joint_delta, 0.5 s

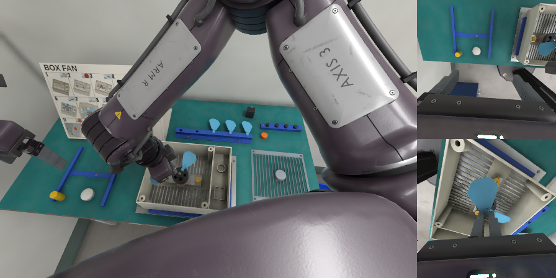R joints 120 -12 -123 104 -60 23 -78, 359 18 135, 3 -24 -97, 99 14 0, 9. L joints 151 57 -136 121 -82 28 -61, 399 287 298, 1 -1 -100, -42 -91 0, 110. Torso joints 754. Base. Camera 119 -19 651, 51 -17 -85, -32 -95 0

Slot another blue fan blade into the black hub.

R424502516480450434457491 L502501500501499501500500 B500500500
